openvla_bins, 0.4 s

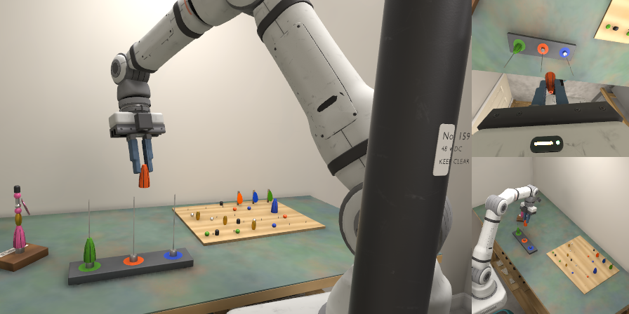R -206 23 733, 15 98 -10, 78 -6 63, 17. Base. Camera 376, 6 -99 -15

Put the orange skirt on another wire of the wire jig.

118 137 120 127 128 127 0 128 128 128
